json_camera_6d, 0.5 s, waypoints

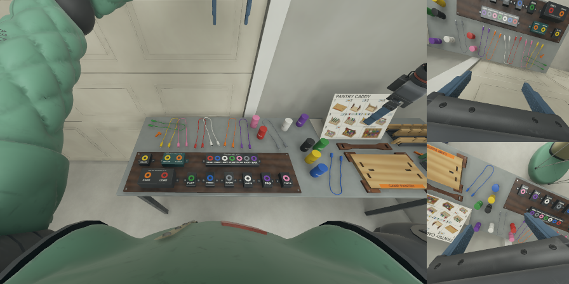R 555 -97 486, 2 51 86, -83 48 -27, 110. L 66 -468 559, 0 58 81, -100 0 0, 110. Base. Head 0 54. Camera 818, 0 -58 -81
{"right": {"position": [0.555, -0.097, 0.486], "rotation": [0.553, 0.712, -0.434, -0.833, 0.484, -0.268], "gripper": 0.110}, "left": {"position": [0.066, -0.468, 0.559], "rotation": [-0.002, 0.813, -0.582, -1.000, -0.001, 0.003], "gripper": 0.110}, "base": [0.000, 0.000, 0.000], "head": [0.002, 0.944]}

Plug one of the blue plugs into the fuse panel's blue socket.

{"right": {"position": [0.552, -0.080, 0.569], "rotation": [0.932, 0.299, -0.205, -0.358, 0.846, -0.394], "gripper": 0.110}, "left": {"position": [0.066, -0.468, 0.559], "rotation": [-0.002, 0.813, -0.582, -1.000, -0.001, 0.002], "gripper": 0.110}, "base": [0.000, 0.000, 0.000], "head": [0.001, 0.942]}
